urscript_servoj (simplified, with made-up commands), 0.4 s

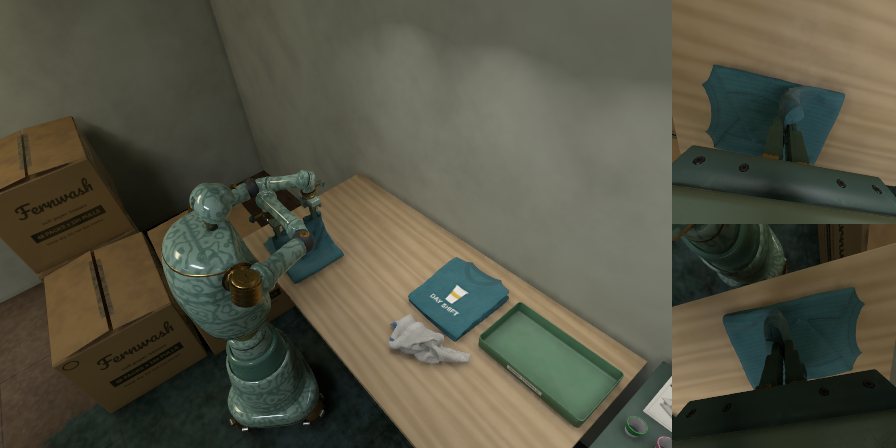R joints 81 -21 -82 80 117 -125 139, 321 182 187, -1 0 -100, -5 100 0, 5. L joints 74 33 -63 92 120 -132 -77, 516 189 185, -1 0 -100, 4 -100 0, 6. Torso joints 345. Base. Camera -9 -1190 1428, 31 68 -67, 84 -53 -14
right: servoj([1.4088, -0.3610, -1.4311, 1.3944, 2.0380, -2.1767, 2.4237])
right: rq_move(243)
left: servoj([1.2914, 0.5795, -1.0935, 1.5993, 2.0899, -2.3078, -1.3508])
left: rq_move(242)
set_torso([0.345])
set_base([0.000, 0.000, 0.0000])

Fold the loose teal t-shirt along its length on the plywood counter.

right: servoj([1.4124, -0.3428, -1.4343, 1.4144, 2.0439, -2.1737, 2.4343])
right: rq_move(241)
left: servoj([1.2970, 0.5614, -1.0981, 1.5876, 2.0893, -2.3085, -1.3516])
left: rq_move(240)
set_base([0.000, 0.002, 0.0051])
